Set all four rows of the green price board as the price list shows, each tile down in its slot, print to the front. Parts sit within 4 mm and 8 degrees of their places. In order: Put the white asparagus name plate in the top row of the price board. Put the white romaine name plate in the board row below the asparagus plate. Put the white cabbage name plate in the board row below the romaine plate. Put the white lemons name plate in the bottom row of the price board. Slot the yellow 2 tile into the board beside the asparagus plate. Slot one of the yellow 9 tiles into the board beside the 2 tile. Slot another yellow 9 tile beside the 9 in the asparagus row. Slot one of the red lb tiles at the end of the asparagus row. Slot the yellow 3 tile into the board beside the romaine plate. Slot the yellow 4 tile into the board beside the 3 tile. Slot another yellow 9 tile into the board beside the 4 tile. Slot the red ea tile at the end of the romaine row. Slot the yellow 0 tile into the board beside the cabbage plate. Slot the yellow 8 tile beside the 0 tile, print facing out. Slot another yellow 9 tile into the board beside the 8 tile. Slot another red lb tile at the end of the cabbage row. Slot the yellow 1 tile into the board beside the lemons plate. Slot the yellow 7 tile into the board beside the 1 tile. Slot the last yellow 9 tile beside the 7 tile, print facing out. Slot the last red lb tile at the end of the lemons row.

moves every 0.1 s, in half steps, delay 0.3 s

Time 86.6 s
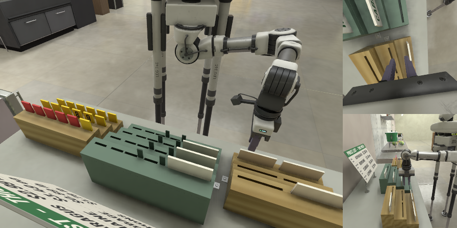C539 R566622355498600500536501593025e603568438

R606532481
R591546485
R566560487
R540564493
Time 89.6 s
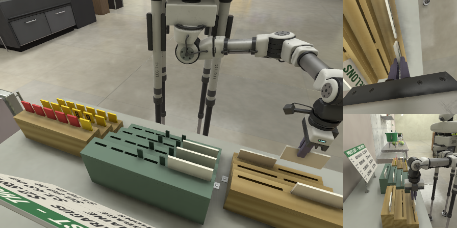C539 R600624351500600499536501593005e605572441

R395496542
R395500542
R393500541
R394500539
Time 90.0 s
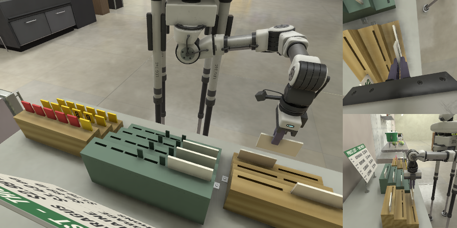C539 R579619359500600499536501593005e605567445

R394500539
R393502541
R393506541
R398516539
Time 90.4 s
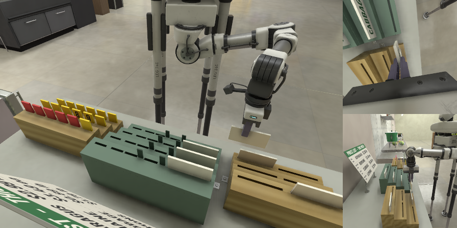C539 R558619367499600500536501593005e605565445

R406528536
R425540528
R451554518
R477560508
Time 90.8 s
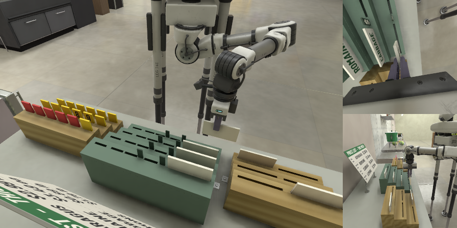C539 R536621376499600500536500593005e602562439

R493556501
R498540499
R500522500
R500510500
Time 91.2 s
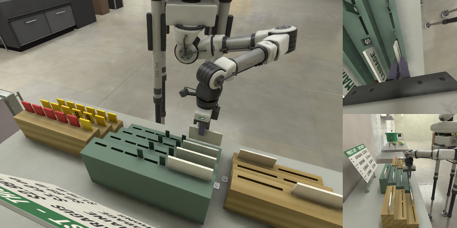C539 R527632379499600500536500593005e600565432

hold
hold
hold
R502506501
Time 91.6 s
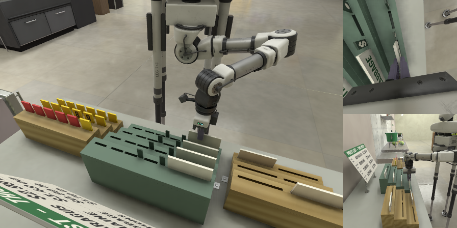C539 R527637379498600500536500593005e601567431

R502512501
R500520500
R500522500
R500522500
R500520500
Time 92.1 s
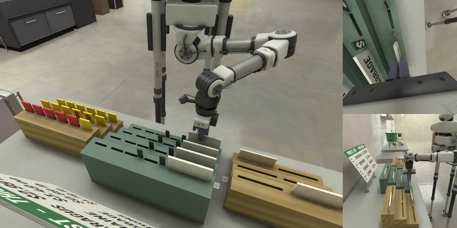C539 R528638379498600500536500593005e601568431

R500512500
hold
hold
R500502500500500500520
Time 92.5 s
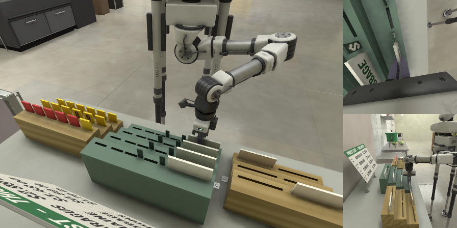C539 R527643379498600500536500593005e601570431

hold
hold
hold
hold
R500500500
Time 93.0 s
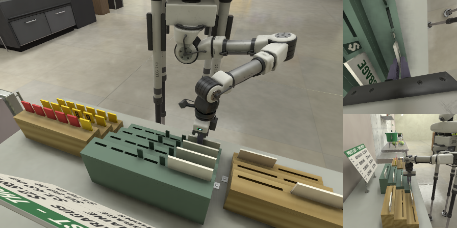C539 R527643379498600500536500593014e601570431

R500494500
R500484500
R497468501
R489448504
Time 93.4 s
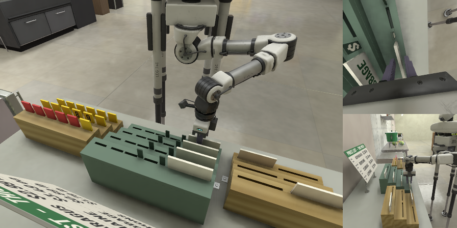C539 R527643379498600500536500593025e601570431

R468438513
R438442523
R412456532
R396472538
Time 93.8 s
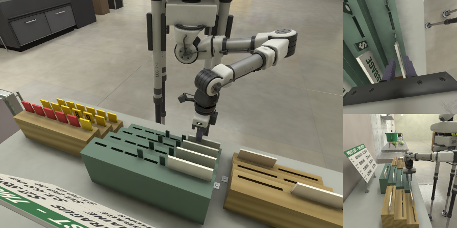C539 R526635380498600500536500593025e601567431

R392486543500500500511
R390494544
R389498541e425504407
R389500541e415512404
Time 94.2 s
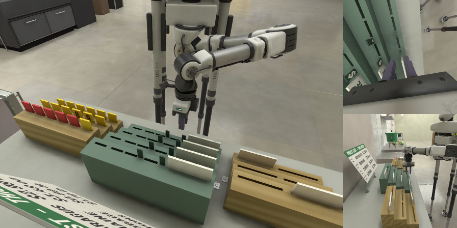C539 R508627386499600500536500593025e594560422

R389502541499500502500e405500413
R390500542
R390500544e386502427
R388498543e380522429
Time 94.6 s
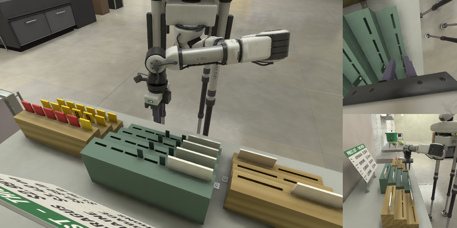C539 R486626395499600501536500593025e578559403

R388500543e373516441
R390500544e372498458
R390498544e371490470
R390498544
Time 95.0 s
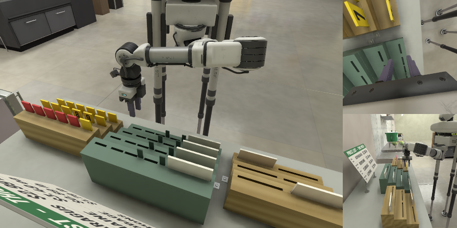C539 R463626404499600500536500593036e555558388

R390500542
R390504542
R392510543
R395518542
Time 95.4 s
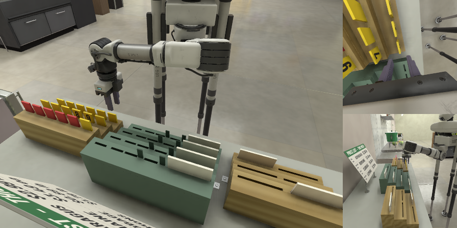C539 R441626412499600500536500593036e528557381

R408534537
R432550527
R459558515
R483556504
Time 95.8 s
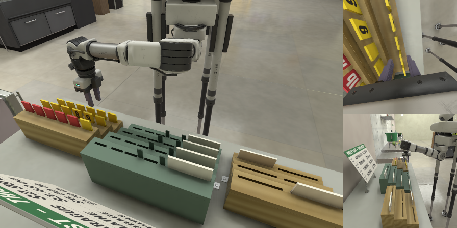C539 R419629421500600500536500593036e503558382

R496544500
R500526500
R500510500
hold
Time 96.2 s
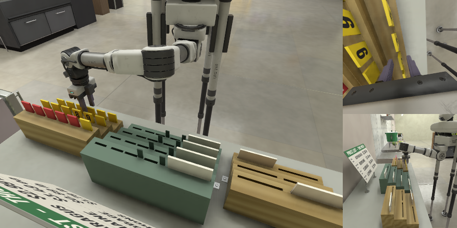C539 R411640424499600500536500593036e491564383

hold
hold
R508500497
R515500496500500500464
hold
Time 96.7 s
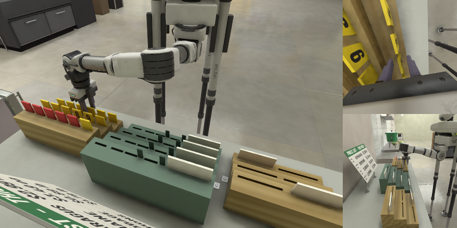C539 R411642424499600500536500593036e491566383

R504500500
hold
hold
hold
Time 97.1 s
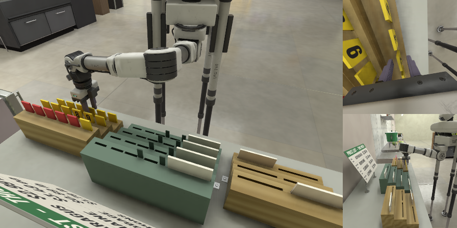C539 R413642423499600500536500593031e492565382

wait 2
R500498500
R500490500
R500478500
R500458500
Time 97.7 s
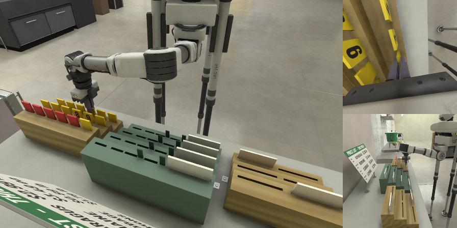C539 R413642423499600500536500593005e492565382

R501438498
R508424491
R517418481503500499500
R535420460e557476494
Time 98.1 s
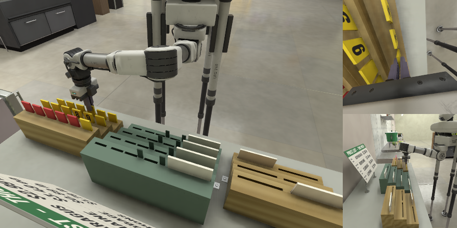C539 R413638423499600500536500593005e493563383

R551430442e571506483
R564446427e585516480
R569458421e586508487
R570466419e587500494
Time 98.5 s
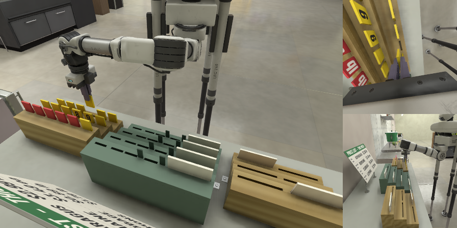C539 R417622419499600501536499593005e500557383

R571468417
R571470417498500499500
R571472417
R571472417
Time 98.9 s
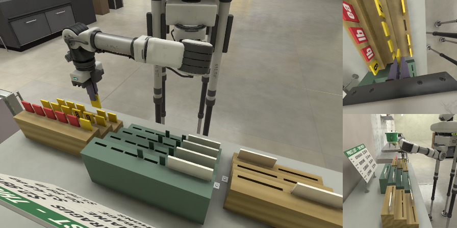C539 R430612404499600501536499593005e518559380

R571472417e571488518
R571470417e566486520
R572470418
R571472417
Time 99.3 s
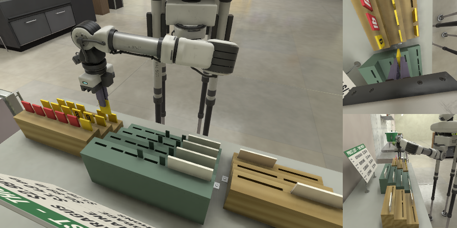C539 R445606387499600500536500593005e535559381

R571472417
R571472417
R572472418
R572476418
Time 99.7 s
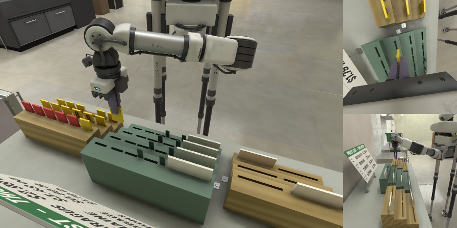C539 R461600367499600500536500593005e550558386

R570484419
R565498426
R554512436
R537532455
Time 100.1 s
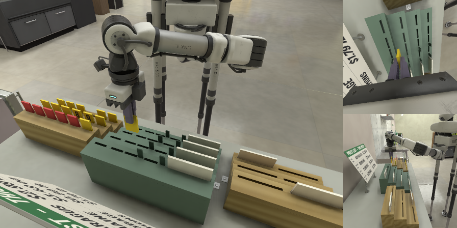C539 R474595353499600500536500593005e555558388

R520548474
R509554489
R503548497
R500532500
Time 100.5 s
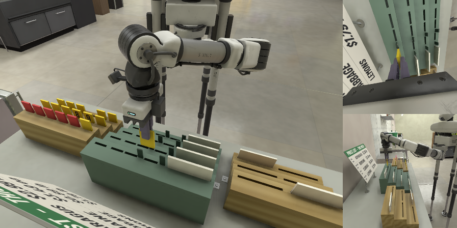C539 R485597340499600500536500593005e558560388

R497516501
hold
R500502500
hold
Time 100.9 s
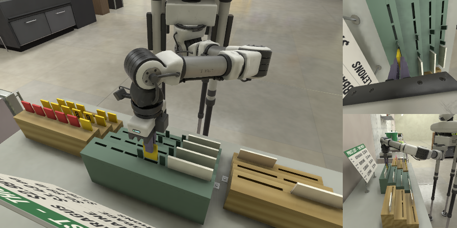C539 R486606338499600500536501593005e560565388

hold
R500506500
R499512502
R500520500
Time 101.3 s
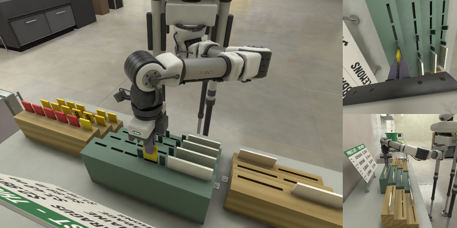C539 R486607338499600500536501593005e560565388

R500522500
R500522500
R500520500
R500512500
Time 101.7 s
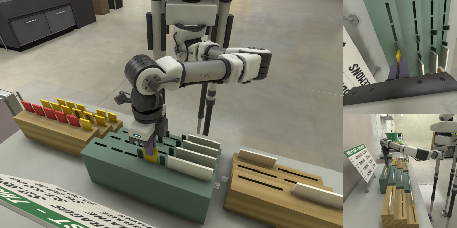C539 R486610338499600500536501593005e560567388

hold
hold
R500504500503500499520
hold
hold
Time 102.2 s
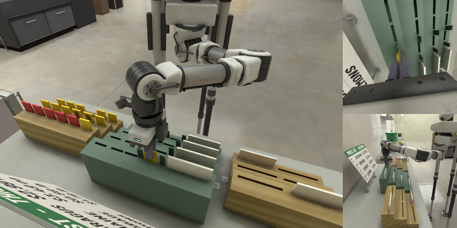C539 R486612338499600499536501593005e561568388

R500504500500500500500
hold
R500500500
R500494500
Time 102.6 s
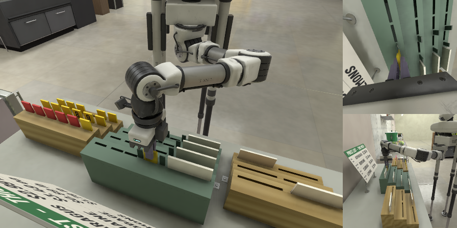C539 R486613338499600500536500593012e561568387

R500486500
R497468503
R491450507
R475444518
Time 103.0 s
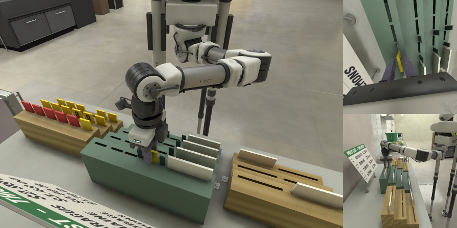C539 R486613338499600500536500593025e561568387

R453450534
R428466550
R413484560
R406498566
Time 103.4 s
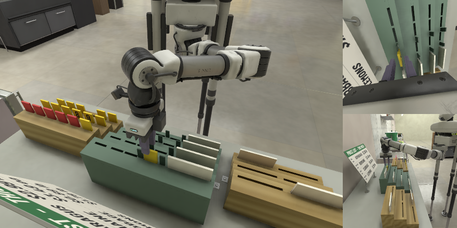C539 R484604340499600500536500593025e559564388

R406508566
R406512566
R406514566
R406516566
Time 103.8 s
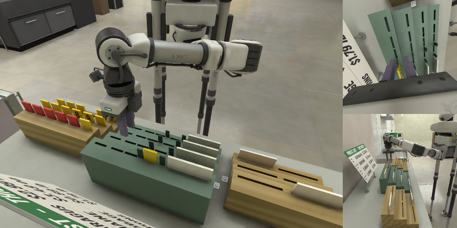C539 R465600353499600500536500593025e546559384

R406520566
R409526565
R412534562
R425546553
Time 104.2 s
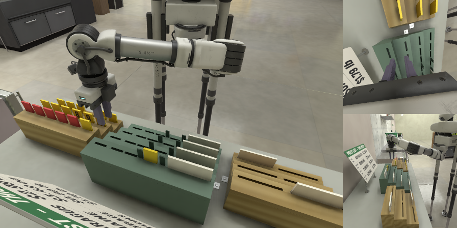C539 R448603365500600500536500593025e536558382

R442558538
R466562522
R485558509
R497544501
